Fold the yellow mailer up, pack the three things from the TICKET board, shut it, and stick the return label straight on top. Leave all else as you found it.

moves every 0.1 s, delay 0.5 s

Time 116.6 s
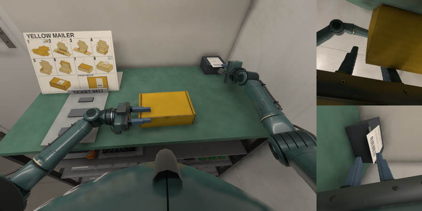C547 R590599414494534594497406534029e590583287 L493600329600500508492499600045e401600258 E503547

R500499505500501500483 L505494526498499518494
R501499501 L506496527498500519500
L506497526498500519495
L506497526499500519500
R500501498 L506497526499500519493
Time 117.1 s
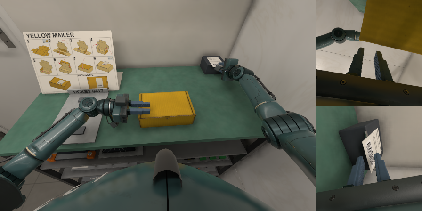C547 R589599423494534594497406534013e583572298 L492593334598516508492500600020e396591269 E503547

R500489495 L506497525499500519500e517473534
R499475489499499500500 L506497522499499517500e518475530
R495463479 L503497514499499511500e512484518
R489460473
R476472467
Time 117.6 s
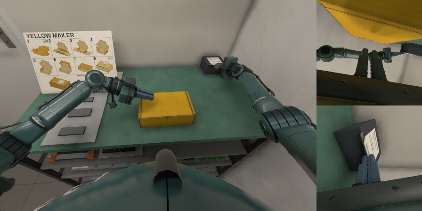C547 R588598424495533594497406533000e583572298 L496591348588548507492500600003e401579289 E503547

R466485462
R460495458
R458499458e494530474
R457502458e489528476
R457503458e488525478
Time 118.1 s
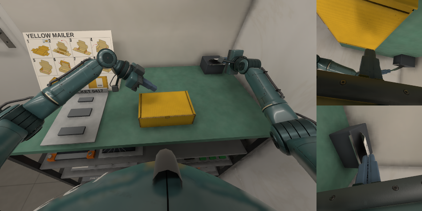C547 R586583415495534594497406534000e592580288 L498590355576565506491501600000e406571297 E503547

R457502458e487523479
R456502458499499500500e484522480
R456503459
R457503459
R457503459
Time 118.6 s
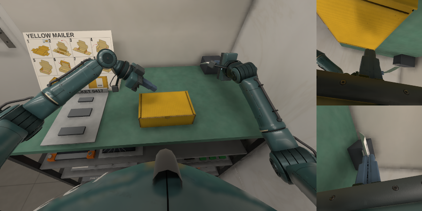C547 R566582394495534594497406534000e590595275 L498590355576564506491500600000e406572297 E503547

R457502458
R457502458
R458502458
R458502459
R459502460500499500500
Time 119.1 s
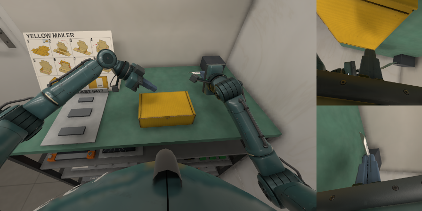C547 R545582372495534594497406534000e581605265 L498590355576564506491500600000e406572297 E503547

R464502464
R472501471
R484500484
R494500495
R499501500
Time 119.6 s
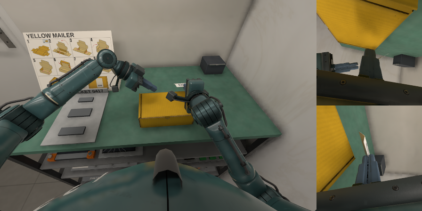C547 R523583350495534594497406534000e568612256 L498590355576564506491500600000e406572297 E503547

hold
R500502500
R500508501
R501516501
R501520497
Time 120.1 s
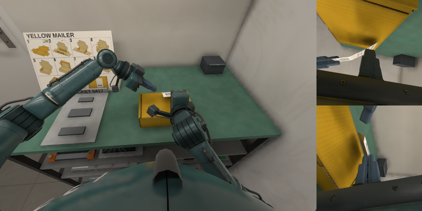C547 R514584340494534594497406534000e563613252 L498590355576564506491500600000e406572297 E503547

R501521494 L503501501
R500519492 L516507504
R501518492 L531515507
R501516494 L540519509
R501513496 L538518509
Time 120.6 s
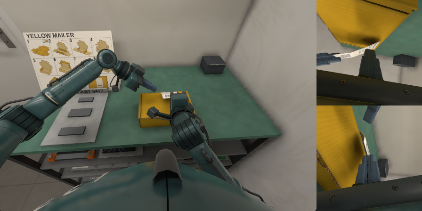C547 R514588340494534594497406534000e565614249 L498590355576564506491500600000e406572297 E503547

R500508498 L524515505
L509513502
L500511501
R499499499500500500510 L499510500
R499497499500500500509 L500508499
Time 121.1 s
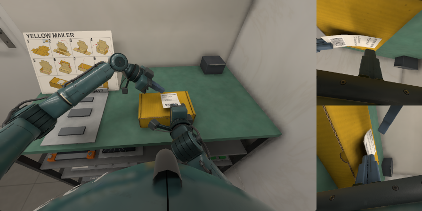C547 R514597337494534594497406534000e569615242 L511596358576564506492501600000e418574302 E503547

R500495497 L499508499500500501500
R500492487
R504489476 L499508497
R517488480 L500508485
R531486492499500500512 L501508471
